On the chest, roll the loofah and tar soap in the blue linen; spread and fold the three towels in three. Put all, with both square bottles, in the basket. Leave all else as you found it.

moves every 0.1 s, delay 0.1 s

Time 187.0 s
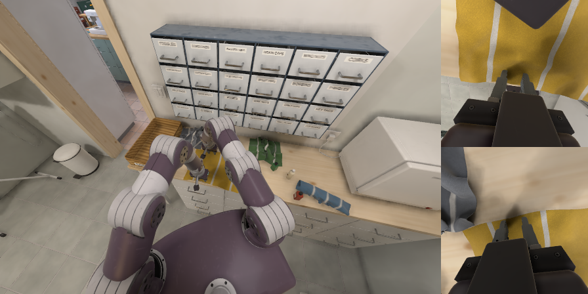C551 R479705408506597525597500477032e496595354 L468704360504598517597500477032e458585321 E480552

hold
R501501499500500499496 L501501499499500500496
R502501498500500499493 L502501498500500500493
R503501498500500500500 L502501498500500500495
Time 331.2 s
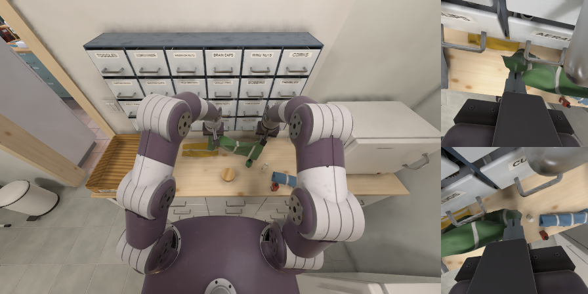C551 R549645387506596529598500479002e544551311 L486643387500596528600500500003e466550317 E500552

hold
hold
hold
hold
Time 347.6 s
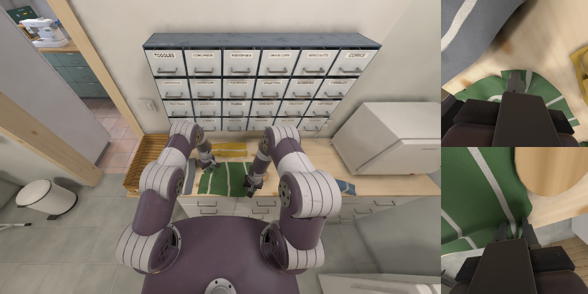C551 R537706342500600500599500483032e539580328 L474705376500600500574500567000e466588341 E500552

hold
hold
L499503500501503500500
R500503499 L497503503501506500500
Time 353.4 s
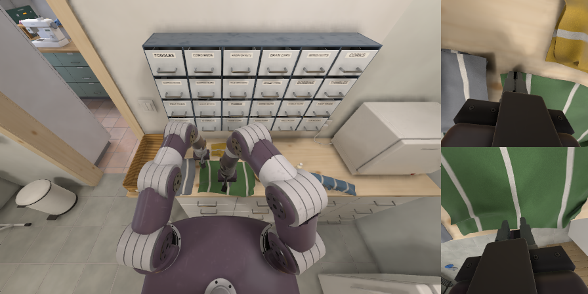C551 R503697346500600500600500500025e516574322 L467704390500599515600500503006e461591343 E500552

R500499499500500500497
hold
hold
R496502499
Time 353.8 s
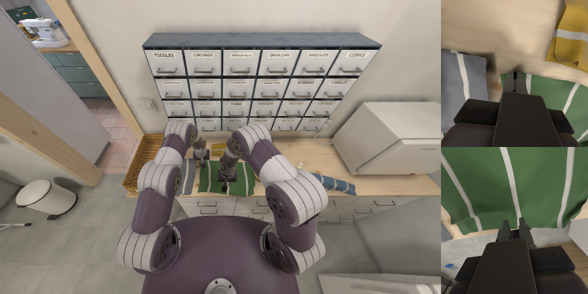C551 R503696345500600500600500500022e516574321 L467704390500599516600500503006e461591343 E500552

R492504498
R487508496
R484513494
R486516493
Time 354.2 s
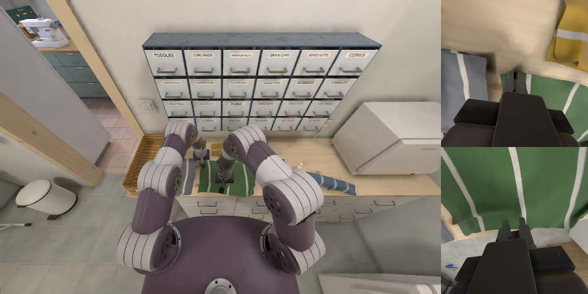C551 R497700344500600500600500500022e511578322 L467704390500599516600500503006e461591343 E500552

R491517493
R495514494
R498509495
R499504498
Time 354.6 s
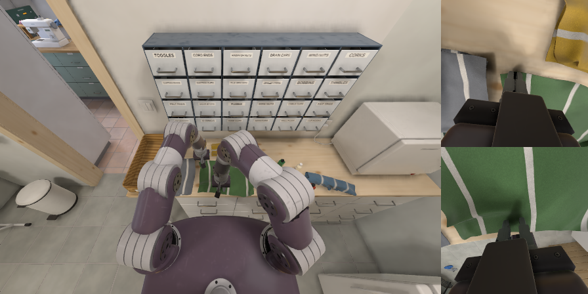C551 R495706342500600500600500500022e508583322 L467704390500599516600500503006e461591343 E500552

hold
hold
R500502498
R499502497 L499502499500501500500
R497502496 L498502500501502500500
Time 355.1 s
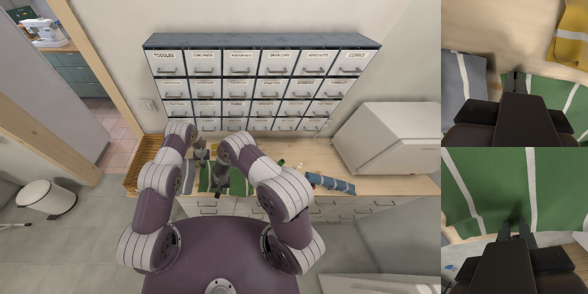C551 R494706342500600500600500500022e508583322 L467704390500599516600500503006e461591343 E500552

R496502494 L497502501
R495502494 L496502501501502500500
R496502494 L496502502
R497502495 L497502501501501500500
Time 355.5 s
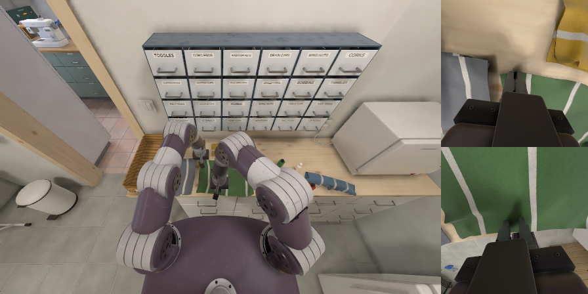C551 R492706340500600500600500500022e506583321 L465704391500599517600500501006e460591343 E500552

R498502496
L499502500
hold
hold
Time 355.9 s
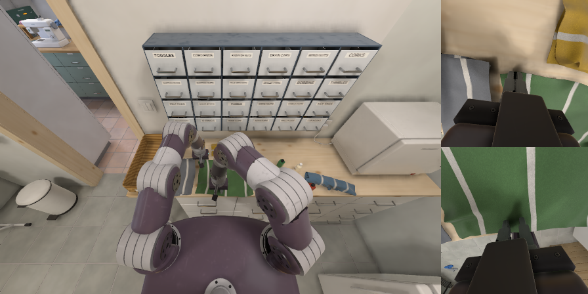C551 R491706339500600500600500500022e506583321 L465704392500599517600500501006e459591343 E500552

hold
R501495499
R503488499
R510484499
R518485499500500500494
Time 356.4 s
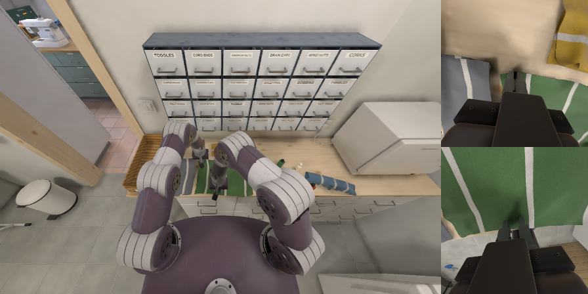C551 R493703339500600500600500500022e508579319 L465704392500599517600500501006e460591343 E500552

R528488499 L500502498
R537490499
R542493499
R543496499500500499494 L500502498500501500500
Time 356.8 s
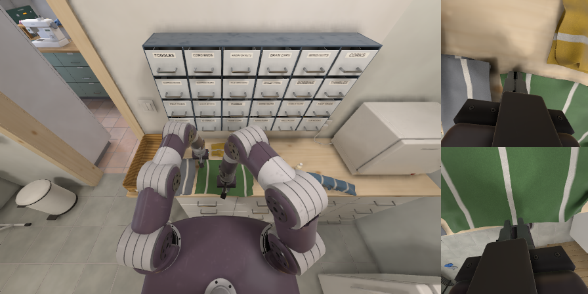C551 R504699339499600500600501500016e515575320 L465704392500598517600500501006e460591343 E500552

R540498499
R538500498
R537501498
R536501498e526501502
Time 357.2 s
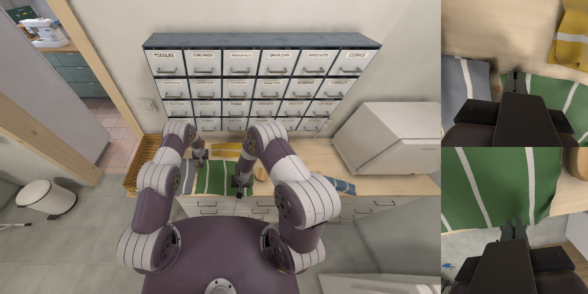C551 R523698339500600500600500500009e530572323 L465704392500598517600500500006e459591343 E500552

R527501499e520502500
R517501498499500500503e513502500 Le500503501
R508500499500500500503
R502499500500500499495
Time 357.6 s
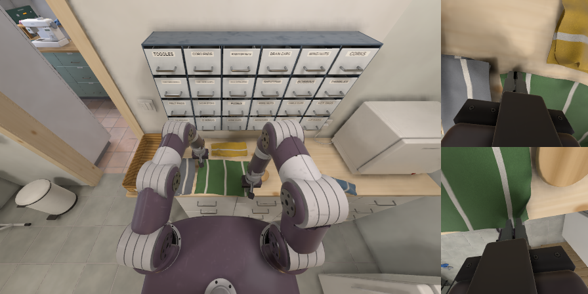C551 R533698338499600500600501500012e536572322 L465703392500598517600500500006e459590343 E500552

hold
R500500499
hold
hold
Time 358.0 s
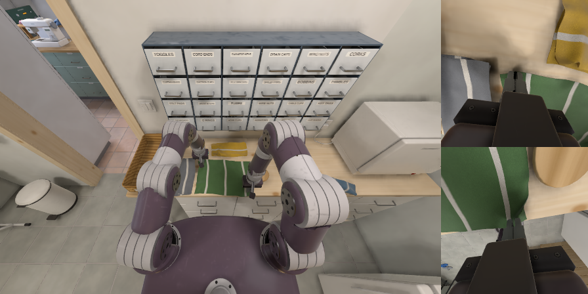C551 R534698338500600500600500500005e536572323 L465704392500598517600500500006e459590343 E500552

hold
R503501499
R506503498
R509506498
R511510497
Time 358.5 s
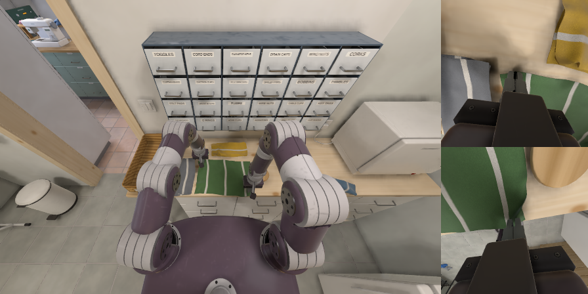C551 R535698338500600500600500500005e537573323 L465704392500598517600500500006e459590343 E500552

R511513497e509513502 Le500502502
R508514498e507514499 Le500502503
R504511498e504512498 Le500502503
R502507499e502508498 Le500502503
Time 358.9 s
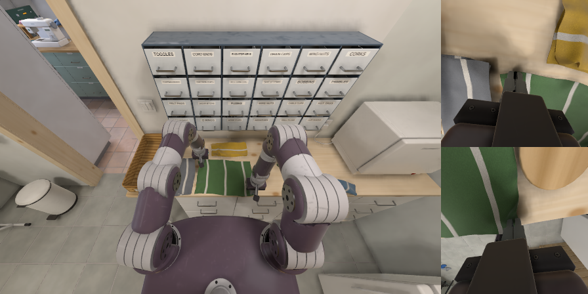C551 R540705337500600499600500500005e541579324 L465703392500598517600500500006e459589344 E500552

hold
R500501499501500500497
hold
R500501499500500500507
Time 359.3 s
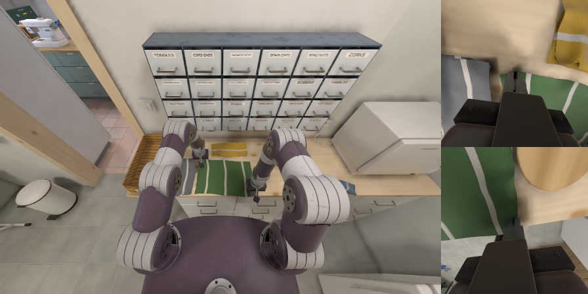C551 R540706338500600500600500500000e541580324 L465704392500598517600500500006e459590344 E500552

hold
hold
hold
R501501498
R503501498
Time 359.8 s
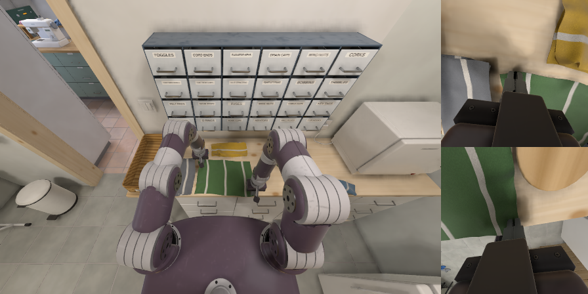C551 R540706338500600500600500500004e541580324 L465704392500598517600500500006e459590344 E500552

R505501497
R507501496
R506501496e505503495 Le501502501
R504501496e503503495
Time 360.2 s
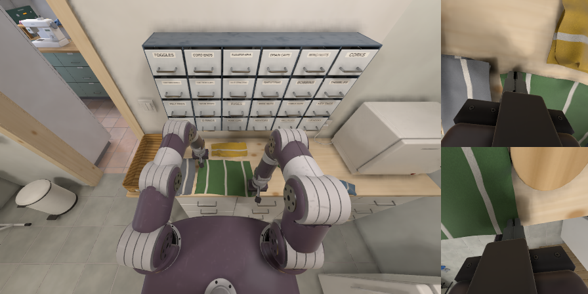C551 R543706337500600501600500500004e543580322 L465704392500598517600500500006e459590344 E500552

Re502502498
R501501498
hold
hold
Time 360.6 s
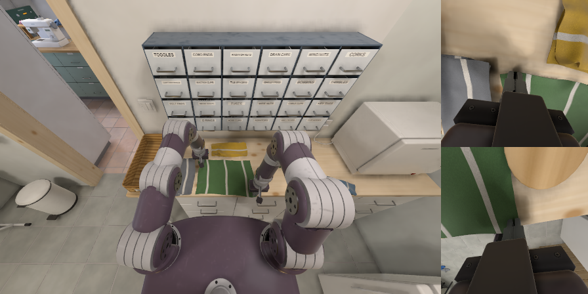C551 R543706336500600501600500500004e544580322 L465704392500598517600500500006e459590344 E500552

R500495499 L500496498
R499487500 L500489496
R496480506 L501482491
R492477512501500500508 L502479483500500500506
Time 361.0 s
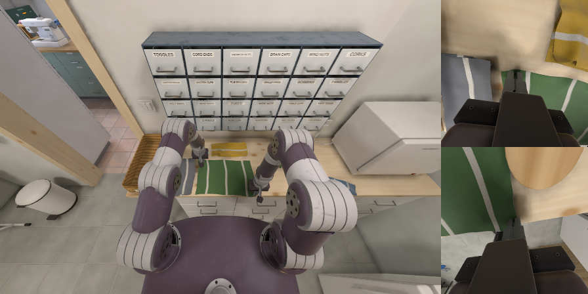C551 R543701337500600500600500500004e543576319 L465700389500598517600500500006e459585342 E500552

R488479522504500500500 L505481475499500500500
R485482532505500500504 L508485468498500500504
R484487537506500500500 L510489464497500500500
R483490538506500500500 L512492463
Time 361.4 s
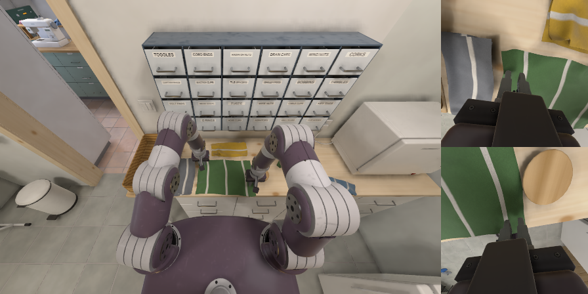C551 R537694348500600506600500500016e540572319 L468694379500599516600500500016e461577339 E500552

R483493535506500500500 L513494464498500501500
R484496531505500500500 L513496465498501500500
R484497531505500500500 L514497464498501500500
R483497531505500500500 L516498464498500500500
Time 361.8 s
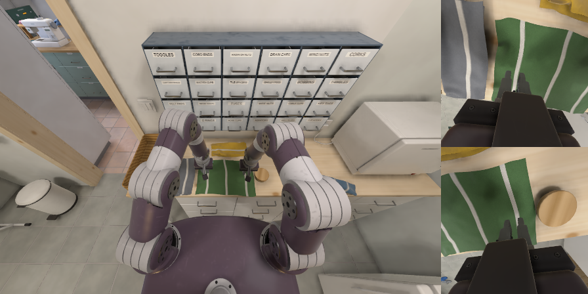C551 R529691365501599514600499500016e534574322 L474691362500599513600500499016e467570331 E500552

R484498530505500501500 L518498464498500500500
R484498528504500501508 L517499464498500500508
R488498521503500500500 L514500471498500500500
R492499514 L509500480
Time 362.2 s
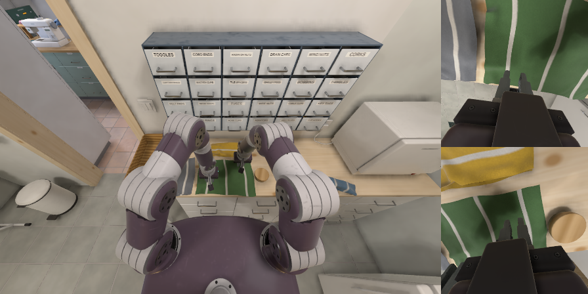C551 R523691377500598519600500500016e532577325 L481691350500599512600500500024e472568324 E500552

R495500507 L504501489
hold
R500499499501500500500
hold
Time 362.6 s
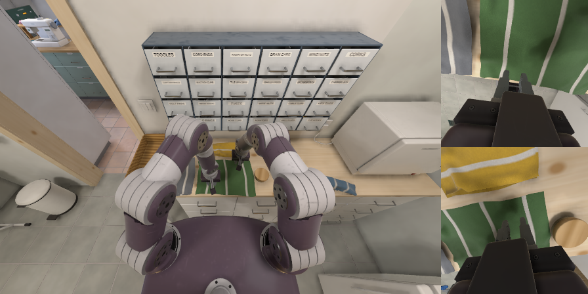C551 R521691380500598520600500500024e530578327 L483691347500599511600500500024e474568322 E500552

hold
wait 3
L499499498
hold
hold
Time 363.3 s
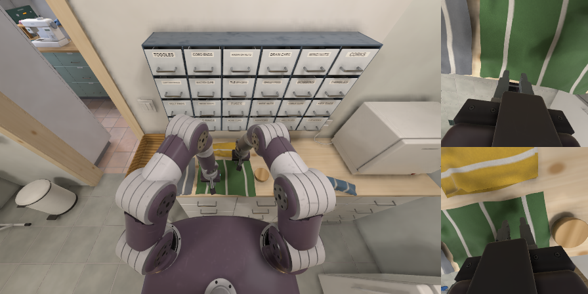C551 R521691379500598521600500500024e530578327 L483691346500599511600500500024e474568322 E500552

hold
R501499500 L500500500 B499500501
R503499501500501500500 L502500503500501500500 B497499504
R506499502500502500500 L504500505500502500500 B495498509
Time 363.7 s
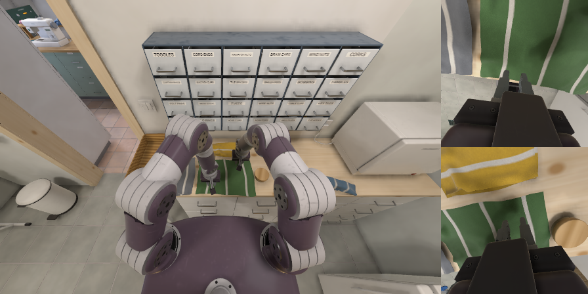C551 R522691380500598521600500499024e531578326 L483691347500599510600500499024e475568322 E500552

R510499503500503500500 L506499507500503500500 B493497513
R512499505500503500500 L508499510500503500500 B490496516
R513499506500503500500 L509499512501503500500 B488496519
R513499506501504500500 L509499511501504500500 B488496520
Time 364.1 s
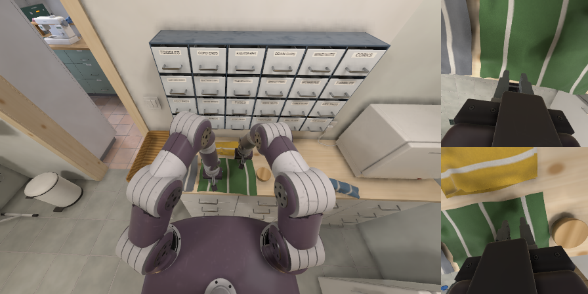C551 R526691382501598520600500495024e533579328 L486691351500600510600500495024e476568325 E500552

R512499506501504500500 L509499511500504500500 B489496519
R512499506500504500500 L508500511500504500500 B489496518
R511500505500503500500 L507500510501503499500 B491497515
R508499503500502500500 L506500507501502499500 B493497512
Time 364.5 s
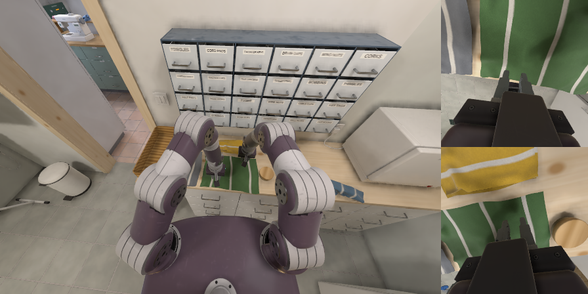C551 R532691385502598521599500489024e536580330 L490691356501599510599500489024e478569328 E500552

R504499501 L503499504500501500500 B495498508
R502499500500501499500
L500499500 B500500501
R501499499 L501500500500501500500 B500500502
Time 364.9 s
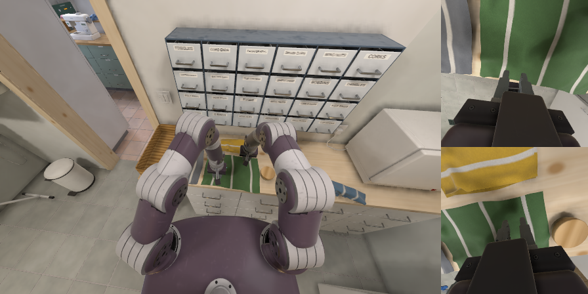C551 R534691386503598521599500487024e537580330 L491691358501599510599500488024e478570328 E500552

R503500498500501500500 L503500500 B500499505
R505499497 L504499499501502500500 B499499507
R507498497500502500500 L505498499 B499499509
R509498496500502500500 L506499500500502500500 B499499510
